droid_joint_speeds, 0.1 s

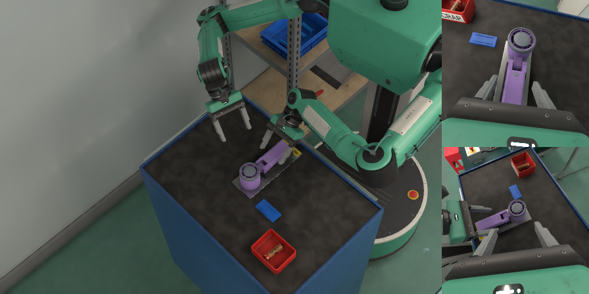R joints 36 54 -28 119 -95 79 -22, 536 -229 1135, 24 58 -78, 93 -38 0, 80. L joints 85 -1 -109 110 -139 88 112, 477 -128 1028, 63 -8 -78, -13 -99 0, 75. Torso joints 777. Camera 1341 544 2788, -37 -39 -84, -63 77 -8

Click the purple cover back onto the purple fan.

[0.09, 0.00, 0.02, 0.01, 0.06, 0.07, 0.05, 0.27, 0.38, 0.01, 0.24, 0.21, 0.42, 0.12, 0.00, 0.32, -0.045]
